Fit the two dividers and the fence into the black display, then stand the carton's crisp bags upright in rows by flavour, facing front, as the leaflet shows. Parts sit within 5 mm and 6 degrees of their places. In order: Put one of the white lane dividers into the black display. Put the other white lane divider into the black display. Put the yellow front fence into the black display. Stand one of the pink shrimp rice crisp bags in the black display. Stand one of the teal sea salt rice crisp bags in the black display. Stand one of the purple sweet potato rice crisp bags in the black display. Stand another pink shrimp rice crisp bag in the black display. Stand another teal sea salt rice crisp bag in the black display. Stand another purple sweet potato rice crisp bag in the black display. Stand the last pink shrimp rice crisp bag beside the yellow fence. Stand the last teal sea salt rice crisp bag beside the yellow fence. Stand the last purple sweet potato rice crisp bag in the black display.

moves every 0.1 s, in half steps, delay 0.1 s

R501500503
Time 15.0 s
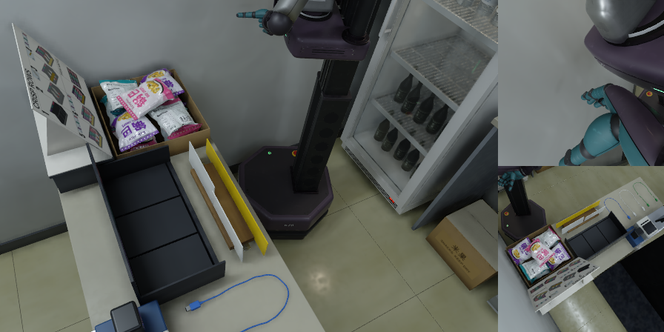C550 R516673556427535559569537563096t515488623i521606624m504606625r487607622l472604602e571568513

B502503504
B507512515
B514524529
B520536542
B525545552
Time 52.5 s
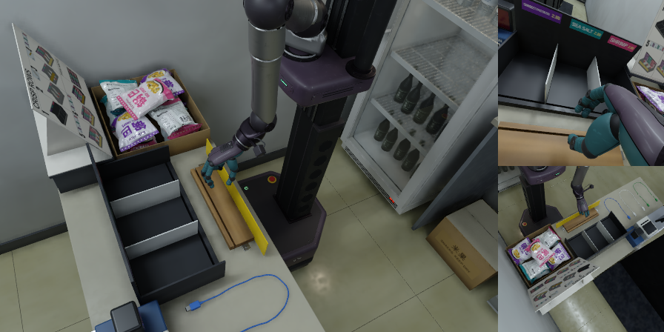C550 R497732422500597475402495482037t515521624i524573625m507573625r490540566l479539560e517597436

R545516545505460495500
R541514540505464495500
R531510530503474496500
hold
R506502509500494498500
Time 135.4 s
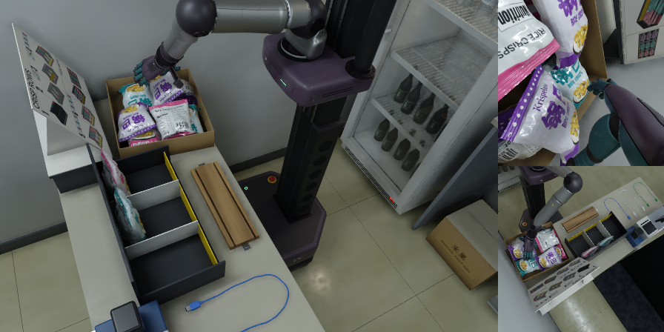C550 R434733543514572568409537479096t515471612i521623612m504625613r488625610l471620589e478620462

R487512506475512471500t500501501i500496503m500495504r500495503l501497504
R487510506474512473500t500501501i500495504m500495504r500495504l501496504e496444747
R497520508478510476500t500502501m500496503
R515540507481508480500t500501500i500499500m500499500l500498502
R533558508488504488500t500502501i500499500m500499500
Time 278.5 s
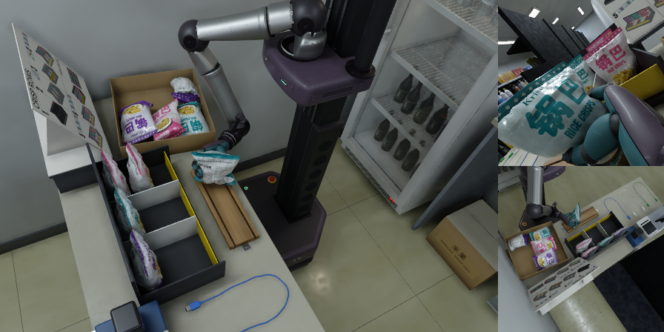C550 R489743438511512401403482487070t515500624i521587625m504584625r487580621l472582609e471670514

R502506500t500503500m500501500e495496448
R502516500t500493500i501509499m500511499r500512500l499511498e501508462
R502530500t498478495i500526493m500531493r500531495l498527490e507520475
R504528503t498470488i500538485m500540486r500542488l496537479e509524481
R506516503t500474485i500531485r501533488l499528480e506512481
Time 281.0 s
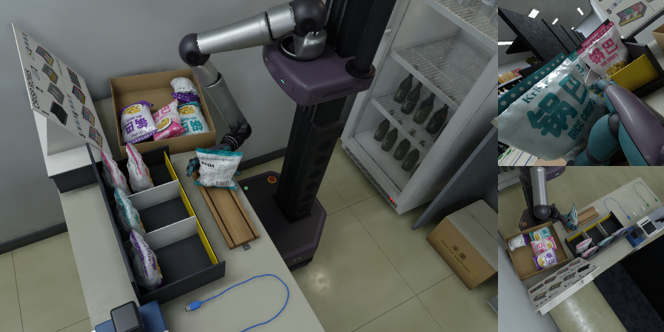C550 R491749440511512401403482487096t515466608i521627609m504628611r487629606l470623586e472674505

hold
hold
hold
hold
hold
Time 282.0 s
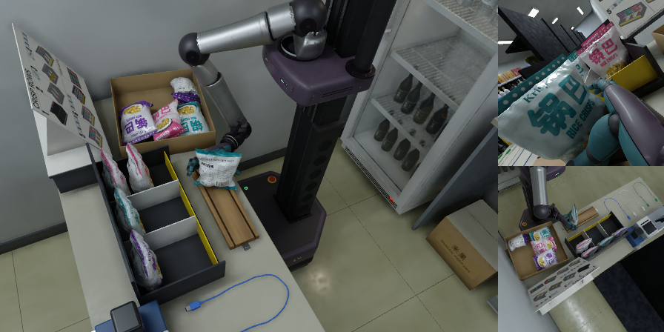C550 R491748442511514402403482487096t515466608i521627609m504628611r487629606l470623586e471673505

R506446580528492511500t500502503i500496504m500495504r500495504l501497504e474410542
R506438558527488519500t500504504r500495503l501497503e476404532
R506434534524484527500t500504503i500495504m500495504r500494504l501495505
R506432513521480532500t500503502i500494504m500495504r500495504
R505430505518478534500t500506504i500494504m500495504l500496503
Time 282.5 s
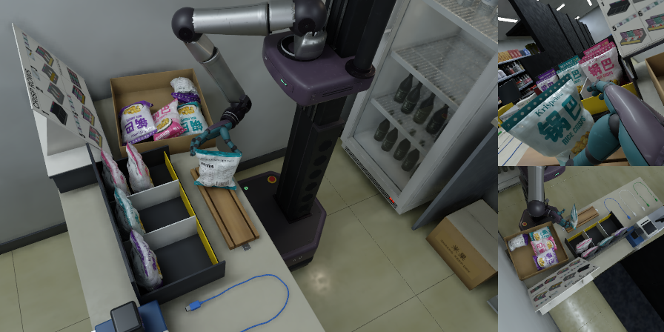C550 R492738456514533407406476477096t515470612i521623613m504623615r487623611l471619591e467656511

R506430503518476534500t500508506i500495504m500495504r500496503l500496504
R506430503518476534500t500509505i500496503m500495503r500495503l500496503
R506432501518478534500t500508504i500496503m500494503r500495503l500497503
R506432501518478534500t500506503i500494503m500494503r500490506l500495504
R506436499518478534500t500506503i500495503m500495503r500496503l500494504
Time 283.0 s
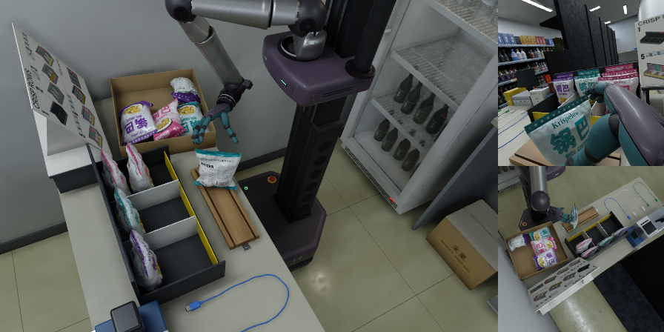C550 R493724457518551416419459457096t515481619i521616618m504615620r488616616l472611597e465635504

R507442497519478532500t500506503i500490505m500491504r500492504l500492505
R505454493519478532500t500504502i500491505m500496503
R504466491518478534500t500507503i500492504m500491502r500490502
R503476484518478534500t500500499i500501500m500501500r500496501l500498501
R503484482518478534500t500506502i500497501m500497501r500495500l500497502
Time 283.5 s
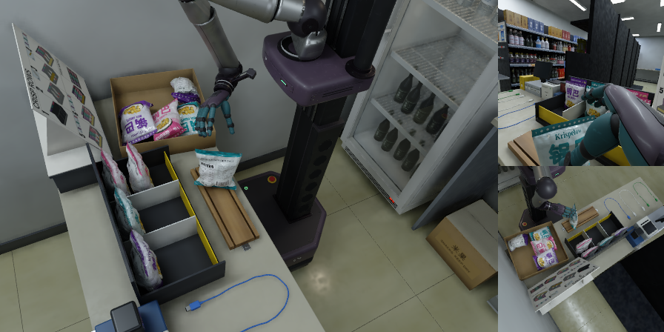C550 R494713456516567427440449439096t515488623i521604625m504606625r488605621l472603603e469615495

R502490478518478534500t500507501i500495500m500495500r500495500l500496502
R502492478518478534500t500513501i500489501m500488500r500490500l500496502
R502492478518478534500t500509500i500490500m500489500r500495500l500496502
R504492478518478534500t500502500i500498500m499500500r500497500l500496502e536456448
R504494478518478534500t500502500i500497500m500496500r500496500l500505498
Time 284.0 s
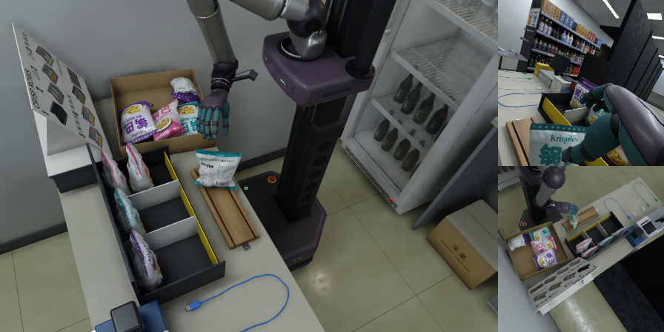C550 R494711452509580440464446424079t515501625i521594626m504595625r488594622l472598605e475604485

R504494478519478532500t500504500i500496500m500495500r500495500l500497502
R503494482517482530500t500508500i500496500m500490500r500495500l500492503
R503494486514484525500t500503500i500496500m500495500r500495500l500493503
R501496492t500503500i500496500m500496500r500496500l500493502
Rt500502500
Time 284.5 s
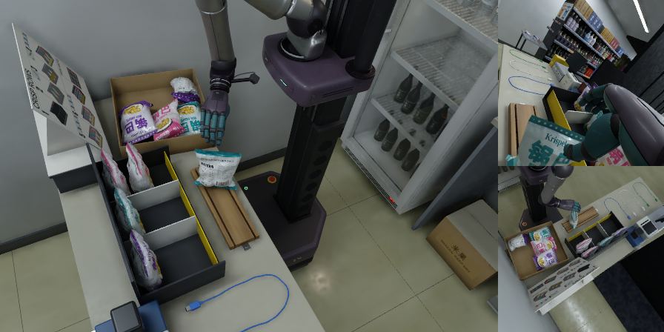C550 R494711448499587451487451414068t515506625i521590626m504588625r488589622l472593608e483596475

R502498500502498502500t500501500i501500500m500499500
Rt500506500i500498500m500498500
Rt500500499i500499500m500499500
R502500502t500504500i500496500m500498500
Rt500498500i500499500m500501500
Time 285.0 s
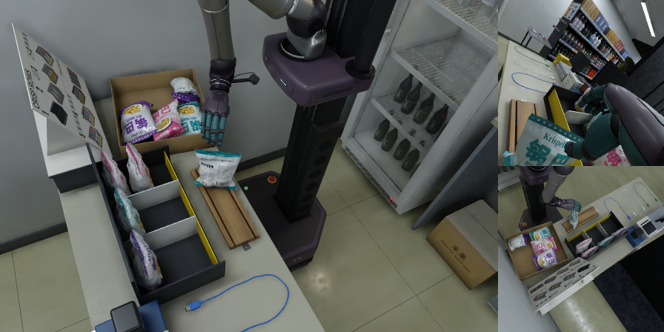C550 R494710447496588453492453412061t515510624i521586625m504585625r488586622l472588609e484594474

Rm500501500
R501500504m500501500
hold
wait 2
R503530494500502500500t500504500i500496500m500496500r500496500l500496500
R503558486500504500500i500498500m500499500r500494500l500494500
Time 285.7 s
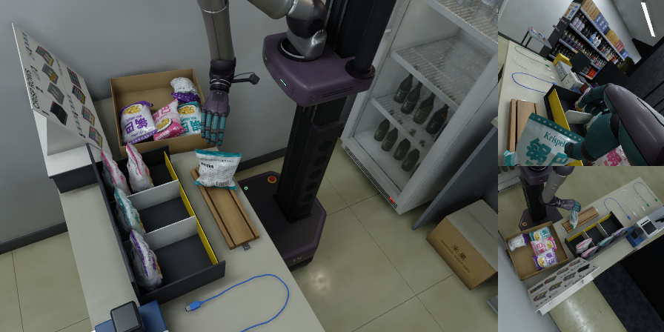C550 R494711448496588453492453412062t515509625i521585625m504586625r488586622l472588609e484595474

R504580480i500496500m500496500r500496500
R501582482t500504500i500495500m500495500r500495500l500495500
R503574486r500496500l500496500
R502560490t500509500i500490500m500490500r500490500l500491500
R501538494t500511500i500488500m500488500r500488500l500487500
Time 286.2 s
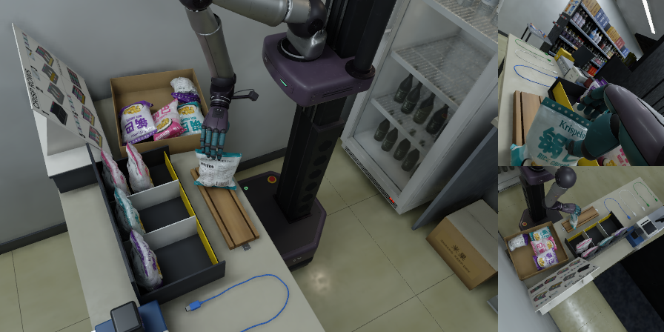C550 R494724444496588453491453412052t515513625i521579626m504580625r488580622l472581609e477611472

R500520498t500511500i500487500m500488500r500488500l500487500
Rt500511500i500487500m500487500r500488500l500488500
Rt500512500i500494500m500492500r500495500l500495500
Ri500493500m500494500r500494500l500495500
Rt500507499m500496499r500496500
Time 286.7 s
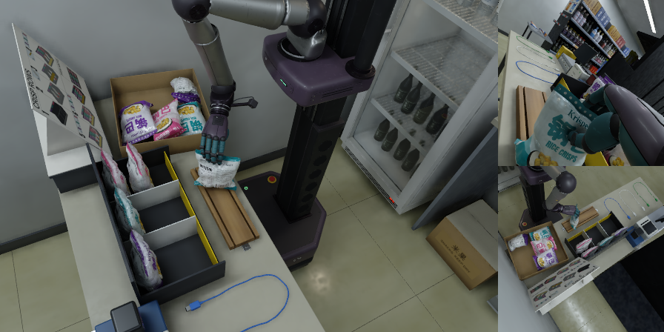C550 R494731443495588453491453412020t515527625i521562626m504563626r488563622l472563609e475616471

Rt500505498i500495499r500491500l500493500
Rt500510497i500493498m500495499r500492500l500493500
Rt500510497
hold
Rr500498499
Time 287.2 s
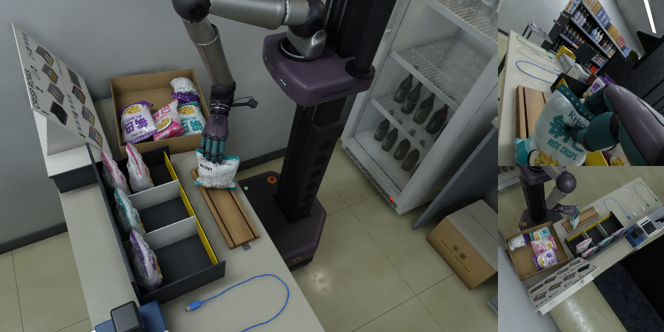C550 R494731443495588453491453412009t515533624i521557625m504557625r488555622l472556609e475616471

hold
R502484502500502500500l500499500
R502454502500504500500t500507498e516452499
R500420498500506500500i500497499r500498500e535414500
R494394489500510502500e552384503
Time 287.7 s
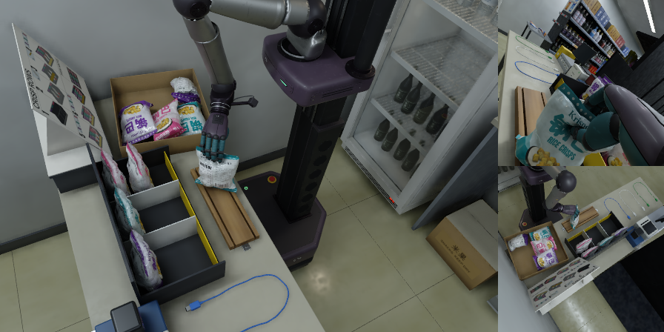C550 R493729443495588454490453412007t515535624i521557625m504557625r487554622l472555609e476613471

R481392472500520502500i500496499e566374504
R463408446500530502500
R449432424502538502500
R437450411502542502500
R429462408502546502500l500499500
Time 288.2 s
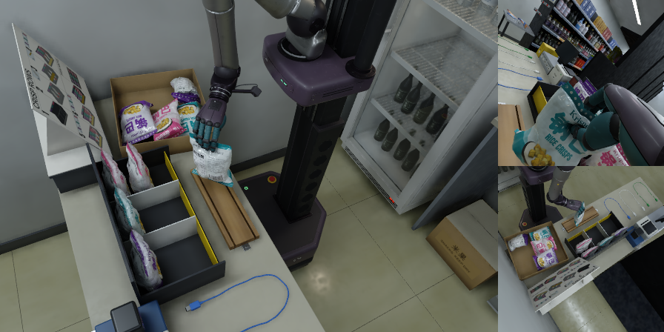C550 R487709435487589456476454415005t515536624i521556625m504556625r487552622l472554609e489590470

R421472410502546502500m500499500
R414480413502546502500
R407488418501546504500
R403496421501546504500
R400502425501544504500
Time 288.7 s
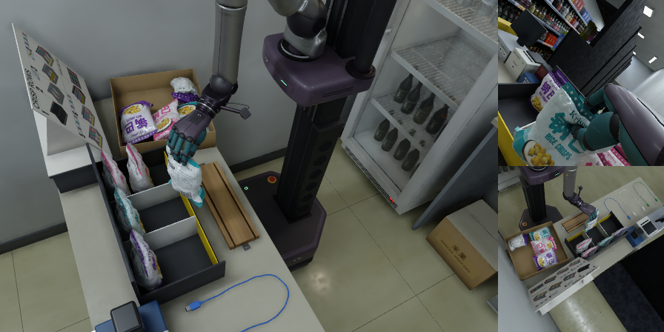C550 R469703416472589464450455426005t515536624i521556625m504556625r487552622l472554609e500583464

R409504432502540502500
R426504448502532502500
R449502466502522502500
R472502485
hold
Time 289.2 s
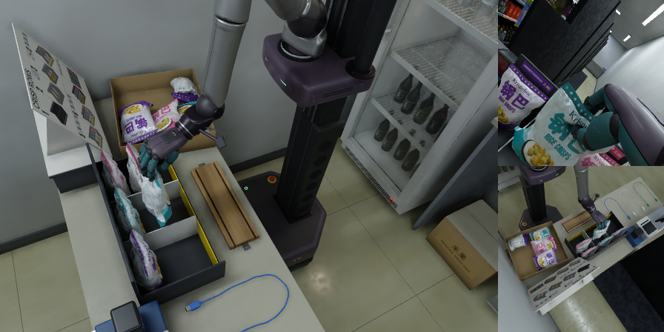C550 R451704403463589474433455441005t515536624i521556625m504556625r487552622l472554609e504586455

hold
hold
hold
hold
hold
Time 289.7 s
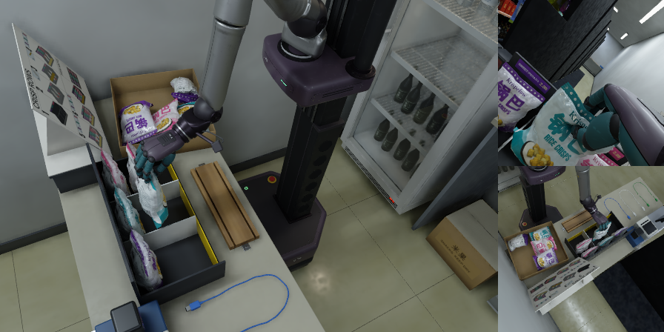C550 R449704402461589475432454442005t515536624i521556625m504556625r487552622l472554609e504587454

hold
hold
hold
hold
R507496493511496508500
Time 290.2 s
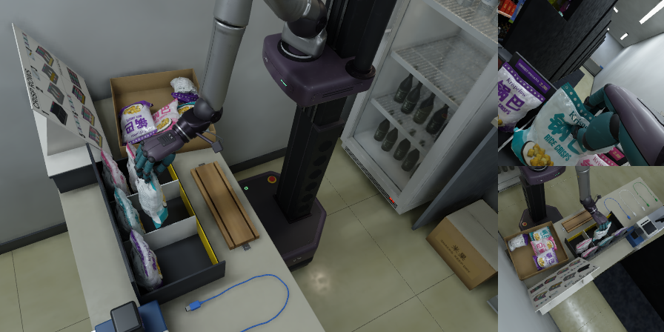C550 R449704402461589475432454442005t515536624i521556625m504556625r487552622l472554609e504587454

R513494482522492514500
R519492473531490520500
R521496473533490520500
R518516479525492517500
R513538484518494511500
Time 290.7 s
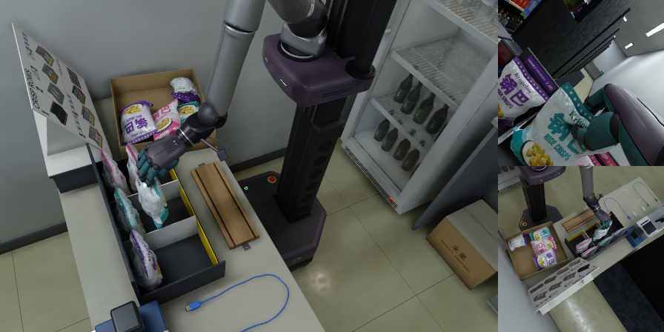C550 R451704399455588485438457434005t515536624i521556625m504556625r487552622l472554609e511587448

R513546482t500506499
R515542476
R511544482498500500500
R505552497492500497500t500506498i500496499m500499499r500498500l501499500
R490558521483500493500t500506498m500498499
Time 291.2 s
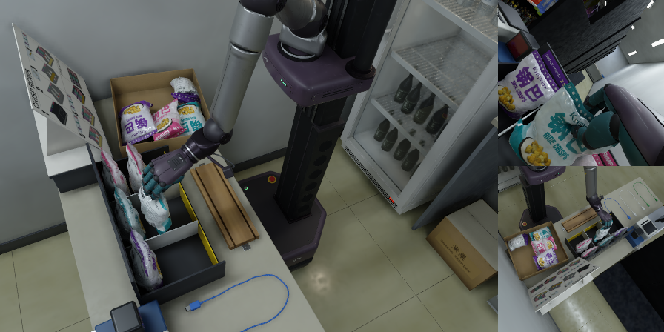C550 R454712394450586492443461428004t516536624i521556625m504556625r487552622l472554609e514594440

R481560537476500487500
R476558544472500487500l500499500
R478554541474500487500m500499500
R487550528t500500499i500502500m500504501r500505500l499505501
R493542515491498494500t499490501i500512501m500513501r500511500l499511501
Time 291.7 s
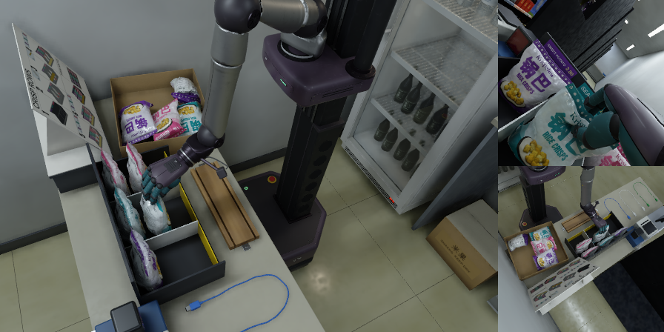C550 R451725399457588479440454434003t516537624i521555625m504555625r487551622l472553609e500606442

R497528506t499484500i500518500m500517500r500520500l499521500
R500514502498500500500t499485500i499516499l501519499
Rt500487500m500509500r501509499
Rt500491500i500503500m500504500r500507499l501506499
Rt500493500
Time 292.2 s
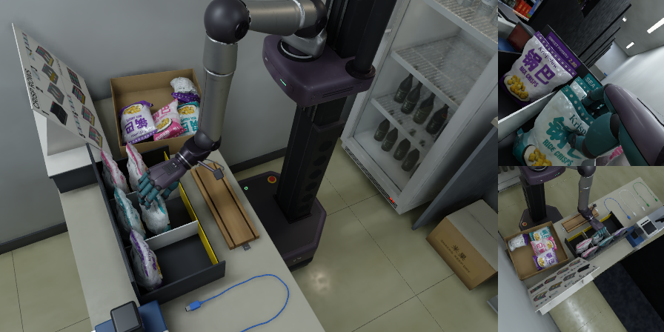C550 R450731400459588475439453436038t515521624i521574625m504573625r487571622l472575610e496612443

hold
Rt500498500r500501500
Rt500498500i500501500m500501500r500501500l500501500
R503482505t501499500
R507460507i500502500m500502500r500502500l500502500
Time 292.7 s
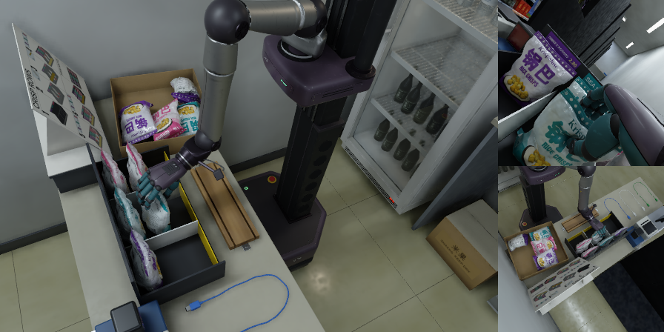C550 R450731400458588475439453436044t515515624i521574625m504575625r487575621l472577609e496612443

R512438510
R516424511i500503500m500502500r500503500l500503500
R522418514t500497501i500506500m500505500r500506500l500505500
R529416518t500500501i500502500m500502500r500502500l500502500
R533426518t500495500i500506500m500507500r500506500l501504500
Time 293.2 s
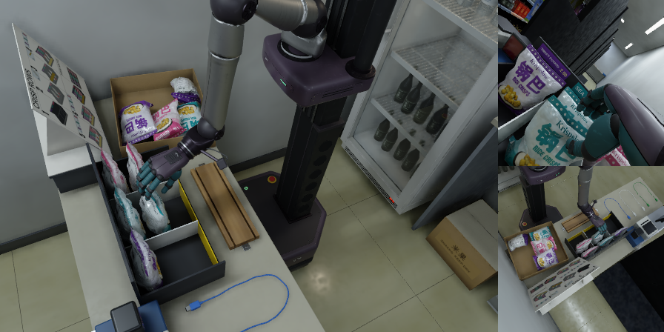C550 R452719402458587475439453436049t515514624i521578626m504578625r487579621l472581609e500600446

R530440516m500505500
R520460512
Rl500503500
hold
hold
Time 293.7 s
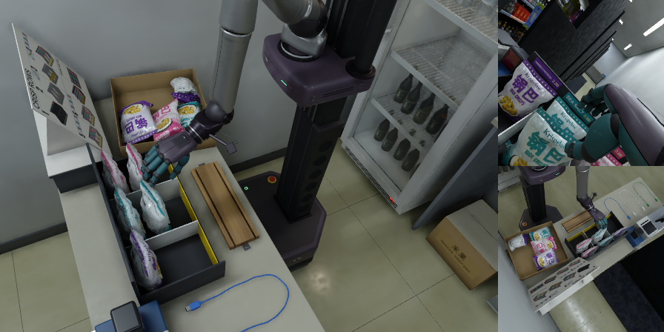C550 R457708404458587475439453436060t515509624i521584626m504584625r487585621l473585609e505589450

R502498502
hold
hold
R502496502
hold
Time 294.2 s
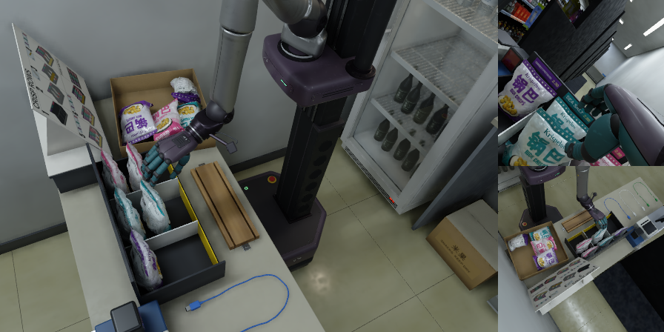C550 R458707404458588475439453436060t515509624i521584626m504584625r487585621l473587609e506589450

hold
hold
hold
hold
hold
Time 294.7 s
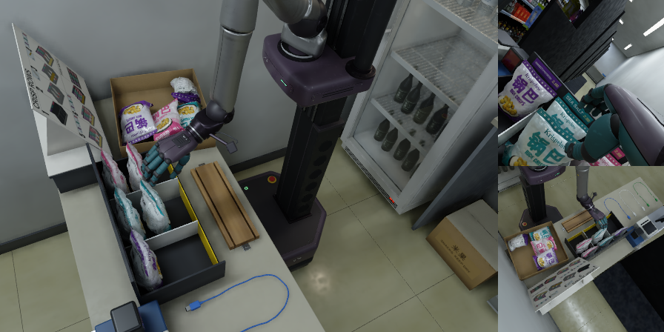C550 R458707404458588475439453436060t515509624i521584626m504584625r487585621l473587609e506589451

R501498504
hold
R499498514502502498500t500501500i500499500m500499500r500499500l500498500
R492496543505506493500
R486494577510512488500t500503500r500497500l500497500
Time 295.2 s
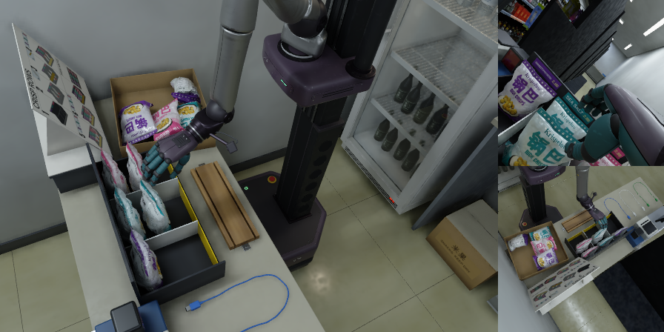C550 R458707405459588476439453436060t515509624i521584626m504584625r487585621l473587609e506589451

R478492608515518484500t500507500i500497500m500499500
R475492624518522481500t500501500i499500500r500496500l500497500
R474494631520524479500t500504500i500497500m500498500
R474494633520524479500i500496500m500495500r500497500l500497500
R473494635520522479500r500498500
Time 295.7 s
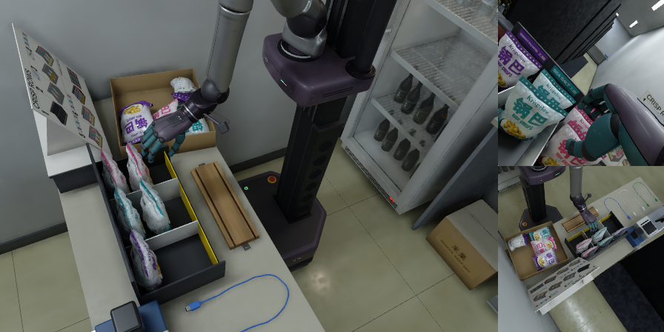C550 R453706426467594490426468441054t515513624i521582626m504583625r487580621l473582609e505581460

R471494635520522479500t500503500i500499500m500499500r500497500l500497500
R469498635520524479500t499500500i500499500m500499500r500499500l500499500
R464506632520524479500t500502500i500498500m500499500r500497500l500497500
R457518626520522481500t499500500i500498500r500499500l500499500
R446532618520520481500t500504500i500496500m500495500r500497500l500497500
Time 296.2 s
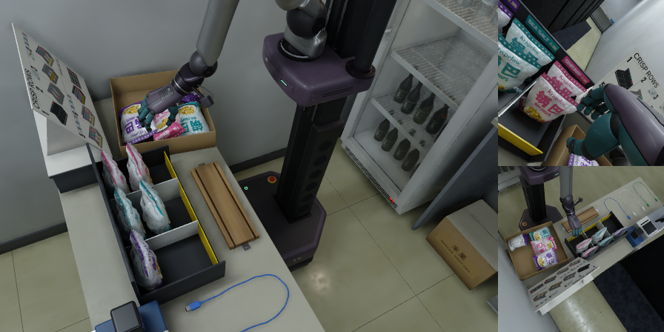C550 R448706456482598509413488451047t515516624i521578626m504579625r487577621l473579609e504574472

R436548608517520483500i500498500m500499500
R429562599515518484500t500501500i500498500m500499500r500499500l500499500
R423572588515518486500t500501500i500498500m500499500r500498500l500499500
R422578579512516488500r500499500
R422580573512514488500t500502500i500498500m500499500r500498500l500498500
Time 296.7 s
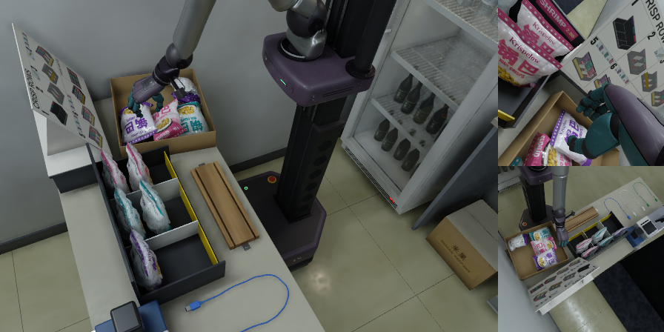C550 R434717479497597523407506464041t515519624i521574626m504576625r487575622l473577609e492583477

R427576568512512490500t500501500m500499500r500499500l500499500
R439562556510510492500t500502500i500498500
R458544539507508495500t500501500i500500499m500499500
R478524522t500503500i500498500
Rt499500500i500501500m500498500
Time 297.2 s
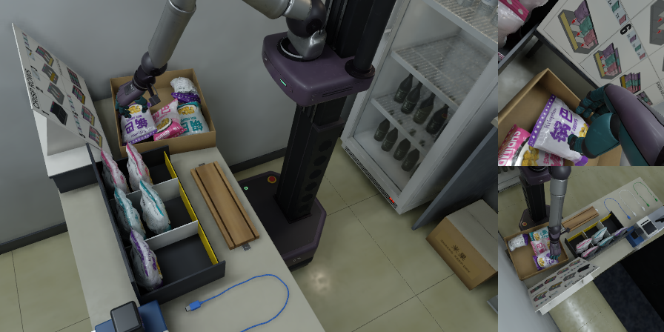C550 R420732493508595530405516473037t515521624i521572625m504574625r487573621l473575609e479599479

R499502504500500500500t500499500
Rt500499500
hold
hold
hold
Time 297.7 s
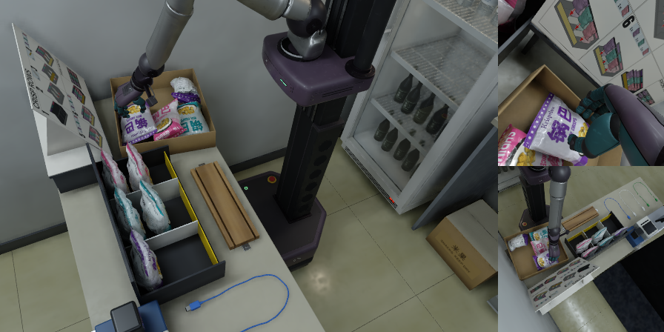C550 R419734494508595530405516474037t515521624i521573625m504572625r487573621l473575609e478600479

hold
R500498498
hold
hold
R502500500
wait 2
R502528500500498500500
R504556499502496500500
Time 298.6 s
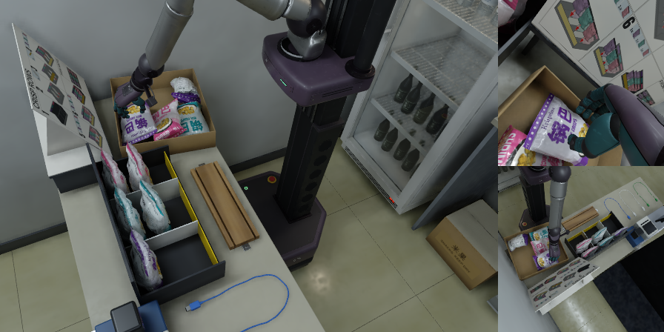C550 R419734493508595530405516474037t515521624i521573625m504572625r487573621l473575609e478600479

R504580499502494498500
R502582498502494498500
R502572502
R500556510
R496538522500500502500
